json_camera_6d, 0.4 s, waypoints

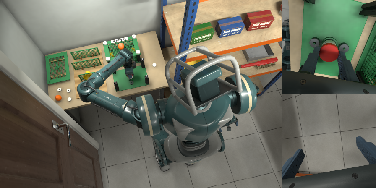R 639 242 1785, 36 56 74, -91 37 16, 110. L -70 -126 1512, 5 39 92, -18 -90 40, 39. Base. Camera 2205, -5 -39 -92
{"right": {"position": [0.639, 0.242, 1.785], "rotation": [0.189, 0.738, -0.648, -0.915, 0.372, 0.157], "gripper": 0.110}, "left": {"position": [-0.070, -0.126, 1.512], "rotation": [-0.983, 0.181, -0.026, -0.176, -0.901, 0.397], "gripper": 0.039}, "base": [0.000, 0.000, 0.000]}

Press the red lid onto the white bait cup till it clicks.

{"right": {"position": [0.639, 0.242, 1.785], "rotation": [0.189, 0.738, -0.648, -0.915, 0.372, 0.157], "gripper": 0.110}, "left": {"position": [-0.070, -0.125, 1.517], "rotation": [-0.983, 0.182, -0.026, -0.177, -0.901, 0.395], "gripper": 0.024}, "base": [0.000, 0.000, 0.000]}
